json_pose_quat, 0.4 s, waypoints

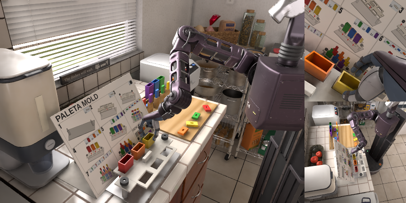R 495 22 100, 8 16 -98, 87 -48 -1, 38, tips 12 14 105, 20 64 105, 6 65 106, -9 34 55, -18 32 49. Base. Camera 473 739 643, 2 -88 -48, -100 -4 3
{"arm": {"position": [0.495, 0.022, 0.100], "rotation": [0.048, -0.858, -0.505, -0.075], "gripper": 0.038, "thumb": [0.012, 0.014, 0.105], "index": [0.020, 0.064, 0.105], "middle": [0.006, 0.065, 0.106], "ring": [-0.009, 0.034, 0.055], "little": [-0.018, 0.032, 0.049]}, "base": [0.000, 0.000, 0.000]}

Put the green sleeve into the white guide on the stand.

{"arm": {"position": [0.490, -0.036, 0.142], "rotation": [0.049, -0.858, -0.505, -0.081], "gripper": 0.041, "thumb": [0.012, 0.013, 0.105], "index": [0.020, 0.066, 0.105], "middle": [0.006, 0.066, 0.106], "little": [-0.018, 0.033, 0.050]}}
